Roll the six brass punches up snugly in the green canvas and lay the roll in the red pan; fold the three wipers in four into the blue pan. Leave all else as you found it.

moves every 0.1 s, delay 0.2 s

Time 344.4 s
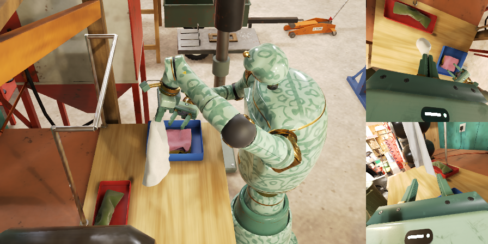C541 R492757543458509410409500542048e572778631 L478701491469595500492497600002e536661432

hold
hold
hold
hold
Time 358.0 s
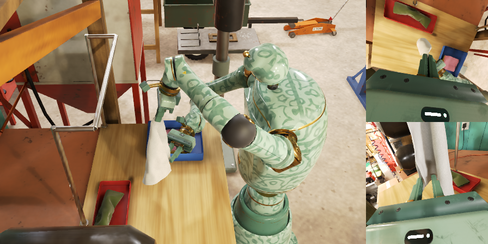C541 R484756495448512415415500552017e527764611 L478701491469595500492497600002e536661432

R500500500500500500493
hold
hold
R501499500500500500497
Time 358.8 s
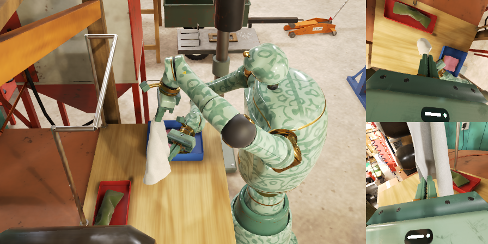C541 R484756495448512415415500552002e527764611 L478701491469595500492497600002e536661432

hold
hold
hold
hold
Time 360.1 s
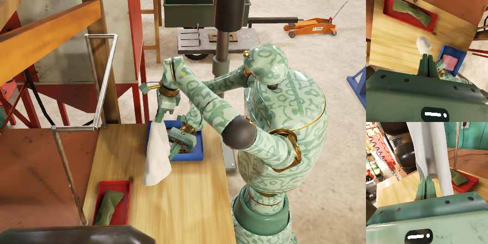C541 R485755496448518416415497552002e524759613 L478701489471596504488492599002e537662429

R506494508510500499500 L504500491507494496500
R506493507510500499500 L504500491507494496500
R506492507510500500500 L505500490507494496500e501511485
R507491508511501500500 L505500490508494496500e499515483
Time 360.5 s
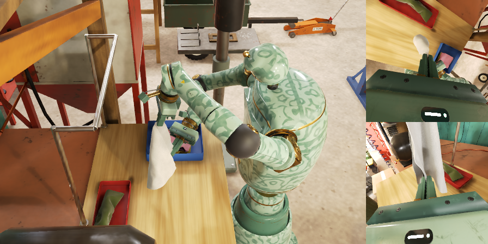C541 R487753500449530420415491551002e519750615 L480702485476596512479483596002e539665423

R507491507511501499500 L505500490508494496500e502512485
R506490507512500499500 L505500490508493496500
R507489508512500499500 L505500491509493496500
R507489507512500499500 L505500491509494495500
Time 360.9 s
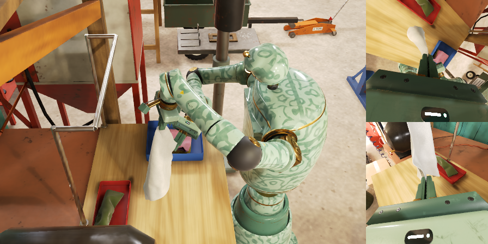C541 R490750503448543426415484550002e514739614 L482702480481596522469473591002e540670416

R507488507512500499500 L506501490509493495500
R506488507512501499500 L505501490509493495500
R507488506512501499500 L506502491509493495500
R507487506512500499500 L506503491508493496500e506515485
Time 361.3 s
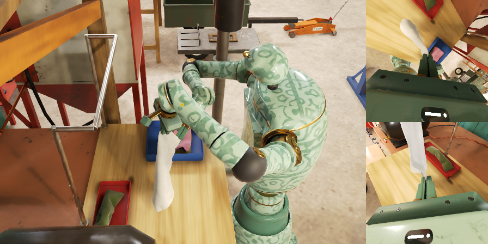C541 R493745506449557436415476547002e510725612 L484702476485593533457464583002e543674410

R506487506512500499500 L506503491509493496500e504520484
R506488506512501499500 L506503491509493495500e503521485
R506488506512501499500 L506504492509493495500e504520486
R507488505512500499500 L506504493509493495500e507519486
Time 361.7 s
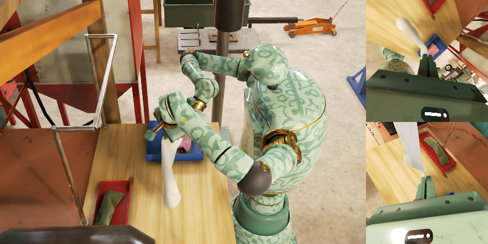C541 R496739509449568447415469542002e509711607 L486704472487589544446457572002e545682403

R507488505512500499500 L506505493509493495500e508518487
R506488505512500499500 L507506493509493496500
R506489504512500499500 L507507493509493496500
R506490504512501499500 L506508494509494495500
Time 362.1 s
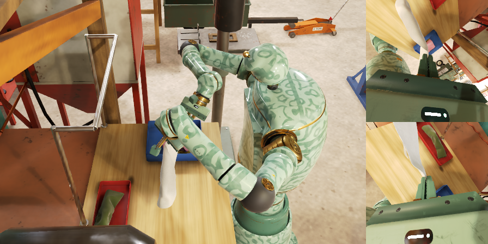C541 R499734512450578461414464537002e510697602 L488706468488583554435452559002e549690397

R506491504512501499500 L506509494509494495500
R505491503511500500500 L506510495508494496500
R505492503511500500500 L506510495508494496500
R505493503511501499500 L506511496508493496500
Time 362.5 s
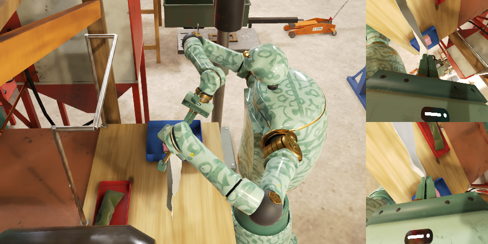C541 R501730513452584476414459530002e512685596 L491710465488576564427450546002e554697392

R505493502510501499500 L506511496507494496500
R505494502510500499500 L506511496507494496500
R505495502510500499500 L506511497507494496500
R505495501509500500500 L506512497507495497500
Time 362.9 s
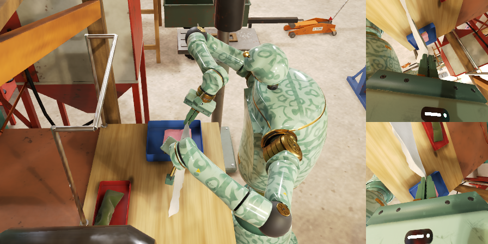C541 R504727514453588490414456524002e516677590 L493715463486569571420450533002e560703389

R505495501509500500500 L505512497507495497500
R504496501509500500500 L505511498507495497500
R503496500508500500500 L505510499506495497500
R502498500 L503506499
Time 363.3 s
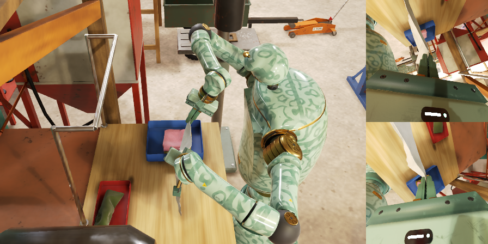C541 R505725515453588503413454518002e519671584 L495721462483562577415452520002e566709386

hold
R500500501500500500500
hold
R501499500
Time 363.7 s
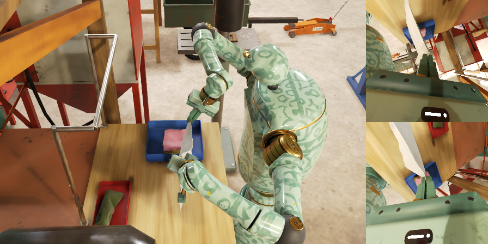C541 R506725515454588508413453516002e520670582 L496723462482559579413453516002e568710386

hold
hold
hold
hold
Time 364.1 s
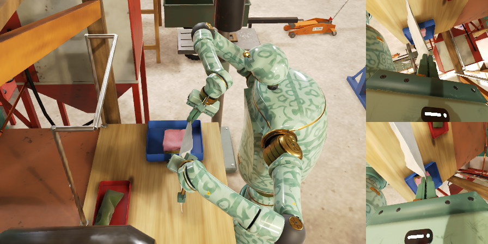C541 R506725515454588508413453516002e520670582 L496723462482559579413453516002e568710386

hold
hold
hold
hold
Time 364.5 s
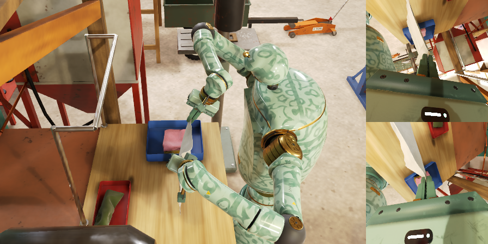C541 R506725515454588508413453516002e520670582 L496723462482559579413453516002e568710386

hold
hold
hold
hold
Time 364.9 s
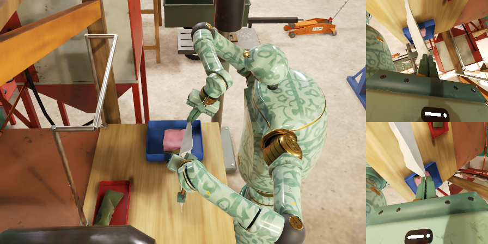C541 R506725515454588508413453516002e520670582 L496723462482559579413453516002e568710386

hold
hold
hold
hold
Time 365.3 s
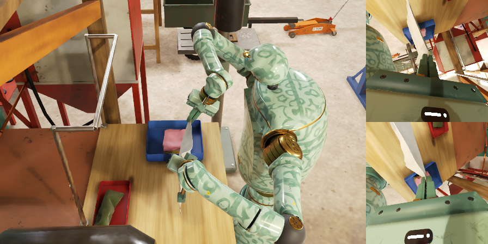C541 R506725515454588508413453516002e520670582 L496723462482559579413453516002e568710386

hold
hold
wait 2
R503501500500500499500 L503502499500500499500
R506503500500500497500 L505504498500500497500
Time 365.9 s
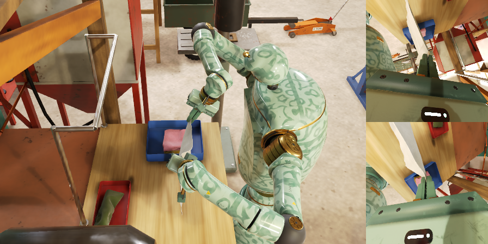C541 R506725515454588508413453516002e520670582 L496723462482559579413453516002e568710386

R506504500500500497500 L505505499500500497500
R504504501499500497500 L504506499499500497500
R502504501499500497500 L503506499499500497500
R501504501500500497500 L501505500499500497500
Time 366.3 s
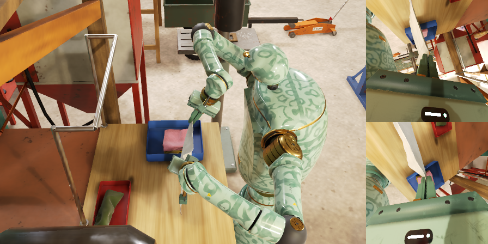C541 R508726515458590507411457516002e520671582 L498726461485561578411457516002e569711386

R499504501500500498500 L499505500
R497505501 L496506501
R494505502 L493506502
R491506502 L491505502
